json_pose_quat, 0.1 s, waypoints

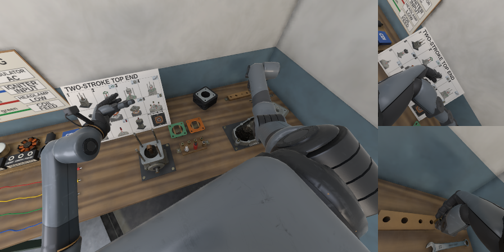R 532 -700 71, -1 -1 -100, 77 -63 0, 2, tips 16 36 123, 24 56 125, 6 54 124, -14 43 56. L 549 0 295, 37 -92 -10, -83 -38 40, 96, tips 17 13 122, 29 -106 123, 6 -107 125, -18 -107 121. Base. Camera 112 -34 678, 48 -27 -83, -48 -88 0
{"right": {"position": [0.532, -0.700, 0.071], "rotation": [0.001, 0.904, 0.427, -0.004], "gripper": 0.002, "thumb": [0.016, 0.036, 0.123], "index": [0.024, 0.056, 0.125], "middle": [0.006, 0.054, 0.124], "ring": [-0.014, 0.043, 0.056]}, "left": {"position": [0.549, 0.000, 0.295], "rotation": [0.481, 0.688, -0.281, 0.466], "gripper": 0.096, "thumb": [0.017, 0.013, 0.122], "index": [0.029, -0.106, 0.123], "middle": [0.006, -0.107, 0.125], "ring": [-0.018, -0.107, 0.121]}, "base": [0.000, 0.000, 0.000]}

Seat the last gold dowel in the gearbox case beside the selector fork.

{"right": {"position": [0.508, -0.690, 0.088], "rotation": [0.002, 0.905, 0.426, -0.004], "gripper": 0.000, "thumb": [0.019, 0.049, 0.118], "index": [0.023, 0.045, 0.120], "middle": [0.006, 0.050, 0.122], "ring": [-0.013, 0.041, 0.057]}, "base": [0.000, 0.000, 0.001]}
